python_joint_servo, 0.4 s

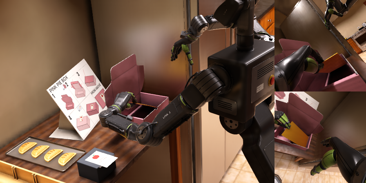R joints 102 44 -83 123 70 -91 78, 446 -126 298, 0 0 -100, 100 0 0, 96, tips 15 -12 123, 21 106 124, 4 106 125, -13 107 122, -28 104 102. L joints 38 23 -25 56 128 -69 -95, 575 101 124, 22 -81 -54, -14 52 -84, 0, tips 14 -39 124, 21 -50 125, 8 -50 123, -10 -43 56, -22 -42 51. Torso joints 435. Base. Camera -747 1290 992, 67 -62 -41, -70 -71 -9
right.servo_j([1.788, 0.763, -1.447, 2.155, 1.217, -1.592, 1.369])
right.gripper.move(0.096)
right.move_thumb(0.015, -0.012, 0.123)
right.move_index(0.021, 0.106, 0.124)
right.move_middle(0.004, 0.106, 0.125)
right.move_ring(-0.013, 0.107, 0.122)
right.move_little(-0.028, 0.104, 0.102)
left.servo_j([0.671, 0.405, -0.438, 0.976, 2.241, -1.206, -1.649])
left.gripper.move(0.000)
left.move_thumb(0.014, -0.039, 0.124)
left.move_index(0.021, -0.050, 0.125)
left.move_middle(0.008, -0.050, 0.123)
left.move_ring(-0.010, -0.043, 0.056)
left.move_little(-0.022, -0.042, 0.051)
torso.move(0.435)
base.move(0.000, 0.000, 0.000)

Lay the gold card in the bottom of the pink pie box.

right.servo_j([1.789, 0.763, -1.447, 2.154, 1.218, -1.592, 1.368])
left.servo_j([0.673, 0.425, -0.460, 0.977, 2.216, -1.200, -1.639])
left.move_thumb(0.017, -0.062, 0.114)
left.move_index(0.020, -0.037, 0.119)
left.move_middle(0.005, -0.038, 0.116)
left.move_ring(-0.011, -0.043, 0.056)
left.move_little(-0.021, -0.041, 0.052)
